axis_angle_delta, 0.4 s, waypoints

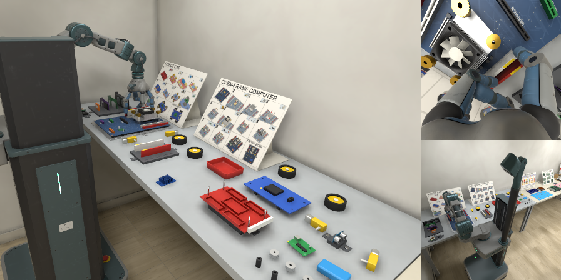R 230 -507 60, 0 0 -100, 100 0 0, 0, tips 0 8 145, 74 0 161, 0 -22 99, -73 0 161. Base. Camera -1248 165 558, 73 -57 -39, -60 -80 5

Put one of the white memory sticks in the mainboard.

position: 0.1 0.0 -1.3; rotation: 0.07 -0.28 -0.96 0.7; thumb: 0.0 0.5 -0.3; index: -2.0 0.0 0.2; middle: 0.0 -0.2 0.0; ring: 1.9 0.0 0.1
base: 0.0 0.0 -0.1
